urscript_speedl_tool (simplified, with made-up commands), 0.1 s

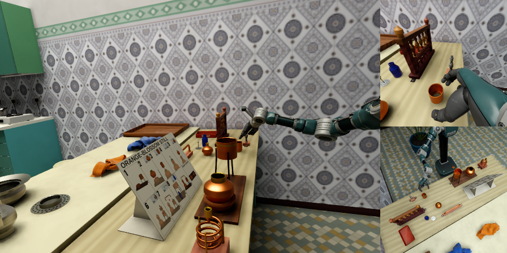R 305 379 1323, -53 81 27, 44 -1 90, 69, tips 15 5 124, 24 88 125, 6 89 125, -10 40 66, -22 39 59. Base. Camera 502, -2 22 98, 100 7 0

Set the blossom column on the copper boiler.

speedl(in_tool([-0.013, 0.101, 0.047, -0.10, 0.02, 0.19]), a=5)
rq_move(71)
set_thumb([0.000, 0.000, 0.000])
set_index([0.000, 0.000, 0.000])
set_middle([0.000, 0.000, 0.000])
set_ring([0.000, 0.000, 0.000])
set_little([0.000, 0.000, 0.000])
set_base([0.000, 0.000, 0.00])
